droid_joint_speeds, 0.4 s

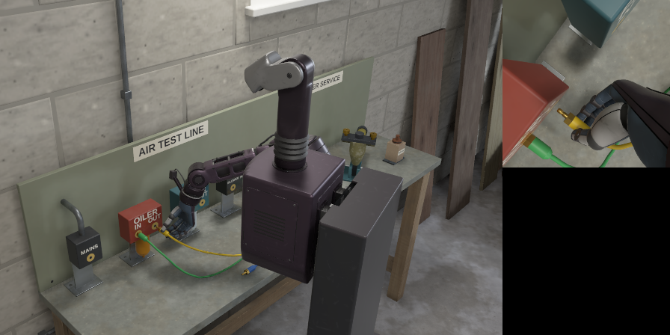R joints 51 54 -75 89 75 -53 140, 516 -197 136, 34 77 -53, -7 -55 -83, 11, tips 13 25 105, 18 49 106, 4 48 106, -11 44 103, -23 43 92. Torso joints 808. Base. Camera -324 861 1096, 41 -77 -48, -87 -48 3

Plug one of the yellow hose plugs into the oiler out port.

[0.03, -0.06, 0.02, -0.14, 0.06, -0.02, -0.10, 1.00, 0.000, 0.000, 0.000, 0.000, 0.000, 0.000, 0.000, 0.000, 0.000, 0.000, 0.000, 0.000, 0.000, 0.000, 0.000, 0.000, 0.000, 0.000, 0.000]
